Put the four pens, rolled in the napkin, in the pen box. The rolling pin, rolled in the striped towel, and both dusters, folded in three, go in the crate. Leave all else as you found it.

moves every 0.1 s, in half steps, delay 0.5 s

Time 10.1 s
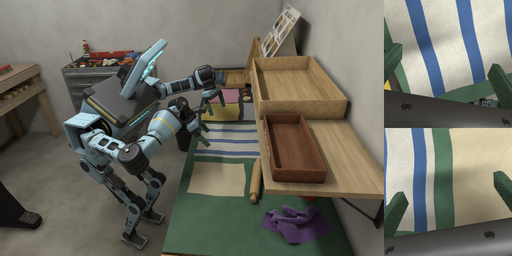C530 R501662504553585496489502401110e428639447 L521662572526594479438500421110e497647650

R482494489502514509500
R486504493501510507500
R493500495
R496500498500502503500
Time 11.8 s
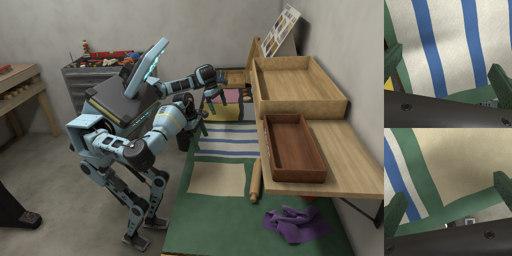C530 R501662497532594489467500405110e447635440 L527662575528594481444500417110e497647650

B527486529
B513493515
hold
L495498504500500497500
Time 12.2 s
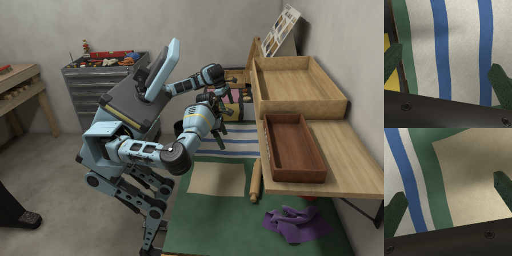C530 R527662498533594495484500401110e483635434 L540662580531594486459500409110e497647650

hold
hold
hold
hold
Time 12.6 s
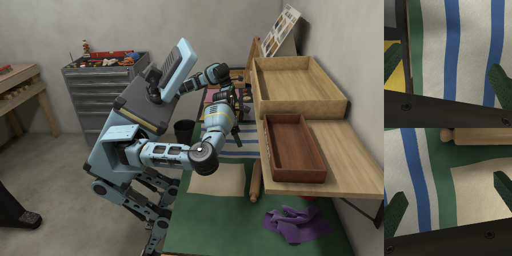C530 R539663501533594497491500400110e495635434 L546662583531594488466500406110e497647650

R501502502500500500488 L501502502500500500489
R510512505499500498500e500490503 L511512501499502498500
R519524510500500497481e500488503 L523524502497504497483
R527532516500500494500e505496512 L534534503497506497500
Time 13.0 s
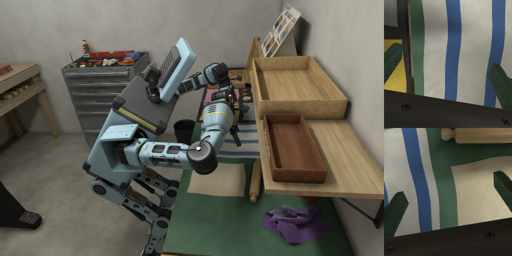C530 R538662501534594497491500400110e495635434 L545662583532594488466500406110e497647650

R534540518499500493489 L542540503499508496490
R539546522499500493500 L548546504498508494500
R542552522499502493489 L551552504496508493489
R541552523499502493500 L552552506496508493500
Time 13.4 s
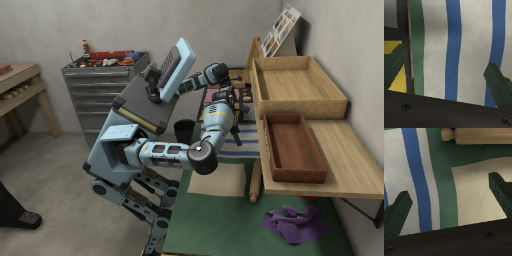C530 R539664502534594496491500400092e495634434 L546664583533594487465500406093e496648650

R541550523501500492488 L551548504496510493489
R537546521501500492500 L547544502498508494500
R533540517499500493489 L542540503498506494490
R526532515 L534532503498506494500
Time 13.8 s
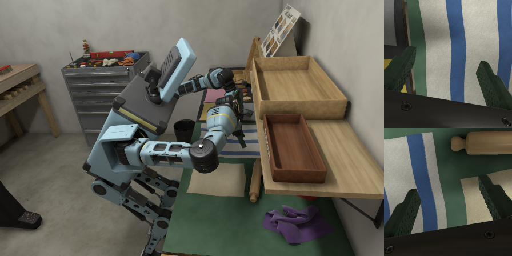C530 R547673506539592496490500400069e497638439 L556673584535592484460500409072e496653651

R519522510500500497500 L523522502
R511512507 L511512501499502498500
hold
hold
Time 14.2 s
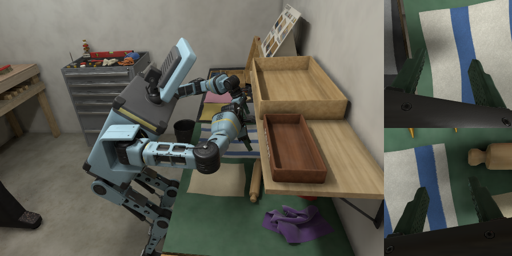C530 R555683511543590495490500401045e499643444 L566683585538590480454500411049e496658650

hold
R521502490 L522502492500502500500
R546506480500500500497e501496504 L545506482500502500497
R565510471e502498509 L562512474500504500500
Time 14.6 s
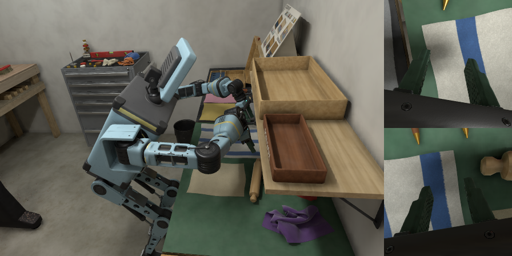C530 R559687513545589495490500401040e500645447 L570688586540589478451500413045e496659649

R571510469e503502513 L570514472
R571514469e504506517 L572514470500504500500
R572514470 L570512472
R563514472 L562514474500502497500
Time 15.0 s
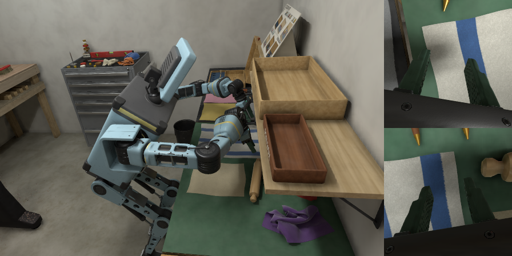C530 R562688512545589495490500401039e500645447 L573688585539589478451500413045e499660646

R553514479 L551516477500502497497e526490454
R540516485500500497500 L538518480e519496460
R529518488 L531516484e515500466
R522520492 L524520485
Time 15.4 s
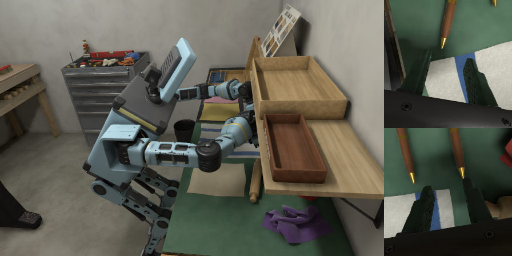C530 R577691505544589495490500401037e501646451 L588691579538589476448499414042e508660633

R520522493 L522518486
R515518495 L517516489
R510512497 L510514494
R504506499
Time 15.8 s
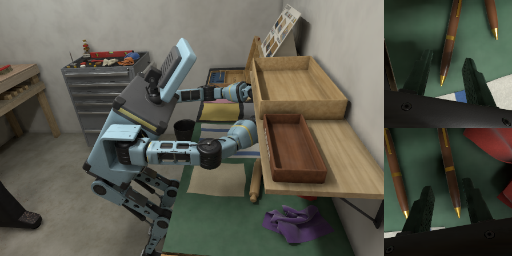C530 R587694501545589495490500401037e501648456 L598695575538589476447500415039e512659624

hold
hold
R500502500500500500495 L500500500500500500495
hold
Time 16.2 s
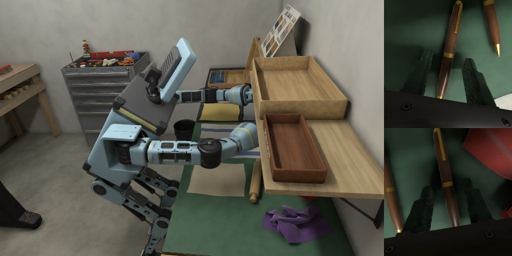C530 R591698500545589495490500401037e502650459 L603699572539589476448500415039e514660619

R502502499500500500495 L500500500500500500495
hold
R502502499500500500495 L500500500500500500495
hold
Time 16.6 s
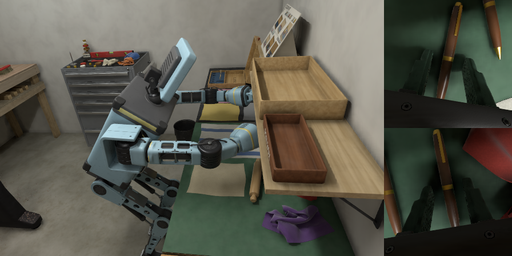C530 R591698500545589496490500401036e502650459 L603699572539589476448500415038e514660619

R500502500500500500495 L500500500500500500495
hold
R500502500498500501495 L500500500500500500495
hold
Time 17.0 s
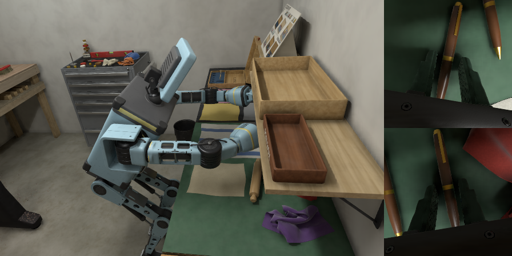C530 R591698500545589496490500401023e502650460 L603699572539589476448500415024e514660619

R500502500500500500496 L500502500500500500495
hold
R500502500500500500496
R500502500500500500505
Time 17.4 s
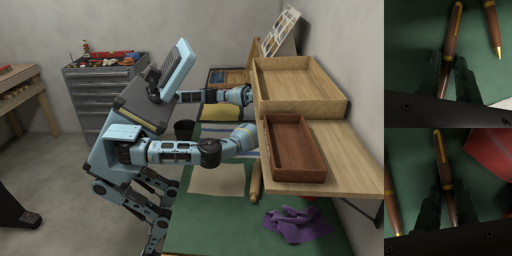C530 R591698500545589495490500401014e502650460 L603699572539589476448500415014e514660620

hold
hold
hold
hold
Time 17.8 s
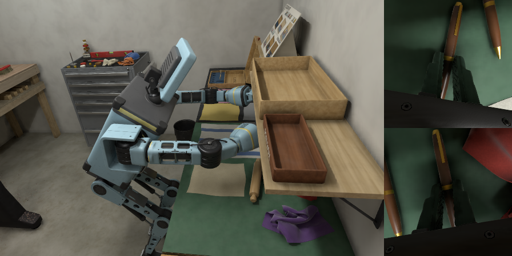C530 R591698500545589495490500401014e502650460 L603699572539589476448500415013e514660620

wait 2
R500492503 L500492500
R498482507 L496482501
R496474514 L494472502
R490474516 L490474503
R477480519500498500500 L483482504
R463488521500496500500 L475488505500502500500
R444492524500492500500e495496460 L465490509500504500500
R428494530501488502500e491492450 L455492509500506500500
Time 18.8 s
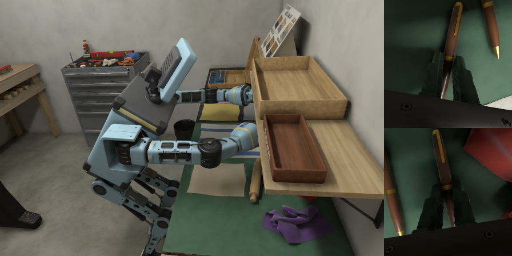C530 R591696500545589495490500401014e502648460 L602697572539589476448500415013e514659621

R415494530500484503500 L447494511500508500500
R411496528500482503500 L442496512500510503500
R419494525500482500500 L439492512498512501500
R427498520501480502500 L435496513498512501500e469498550
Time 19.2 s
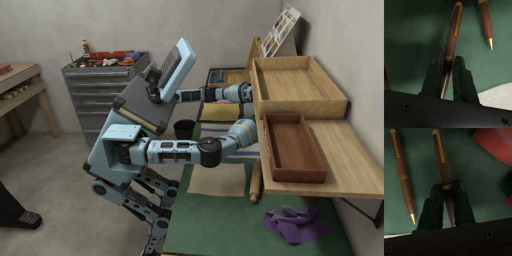C530 R585692505546589496492500400014e501647455 L598693573539589476447500415013e512659626

R438500513500478503500 L436496515500514500500e468494549
R447500506500478503500 L439496512501514502500
R451502497500476500500 L445498510501514502500
R451502495500472500500 L450498509498514501500
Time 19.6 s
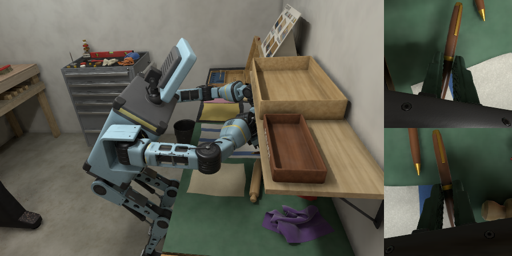C530 R567691511546589502504500400014e499647444 L586691575537589474442500419013e506661636

R451500489500470500500 L454498505498514501500
R453500485501468502500e476498450 L456498501500516500500
R455500481501466502500 L455500494500518500500
R458500478500466500500 L456498488500520500500
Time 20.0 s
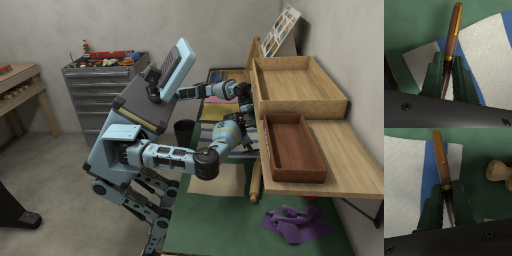C530 R554691513545589509519500402014e496648437 L573690578534589470434500425013e499660645

R459500477500464500500 L453498479501522502500
R462500474501464502500 L454498476501524502500
R465500472501464502500 L451500471500526500500
R468500472500466500500 L451500468500526500500
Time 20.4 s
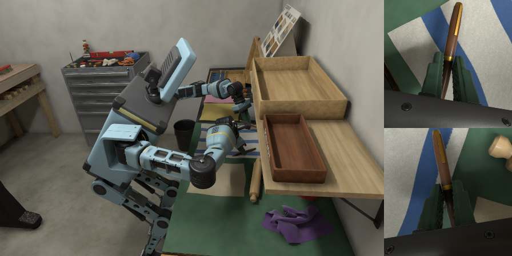C530 R544691510542589519541500409014e492648427 L563690578531589466426500433013e494660650

R471500472500468500500 L452498465498526501500
R475500471498470501500 L453498464498528501500
R480500467500470500500 L456500464500526500500e508498494
R479502463500468500500 L458500463500526500500
